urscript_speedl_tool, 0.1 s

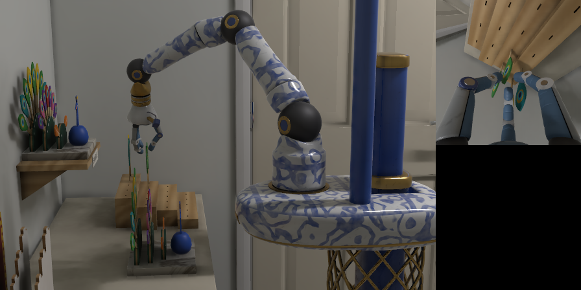R -236 408 1965, -1 97 26, -100 1 -7, 24, tips 0 -20 147, 17 10 147, -18 10 146. Base. Camera 1394, 0 20 98, 100 1 0

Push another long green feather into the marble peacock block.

speedl(in_tool([0.024, -0.003, 0.095, 0.00, 0.00, 0.00]), a=5)
rq_move(228)
set_thumb([0.000, 0.012, 0.000])
set_index([-0.012, -0.007, 0.004])
set_middle([0.010, -0.002, 0.000])
set_base([0.000, 0.000, 0.00])
